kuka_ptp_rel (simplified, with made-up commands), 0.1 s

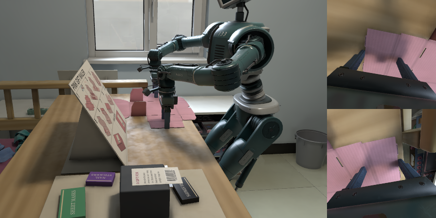R joints 73 59 -88 118 78 -81 59, 387 -232 15, 0 5 -100, 0 -100 -5, 91. L joints 74 57 -88 118 78 -81 62, 386 211 15, 1 -5 -100, 0 -100 5, 91. Torso joints 336. Base. Camera 543 1409 458, -12 -94 -31, -99 12 2

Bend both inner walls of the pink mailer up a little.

R: PTP_REL {A1 0.76, A2 0.06, A3 0.65, A4 0.41, A5 0.96, A6 -1.03, A7 0.22}
R: GRIP(89.8)
L: PTP_REL {A1 0.73, A2 -0.24, A3 0.62, A4 0.24, A5 0.92, A6 -0.96, A7 0.33}
L: GRIP(89.7)
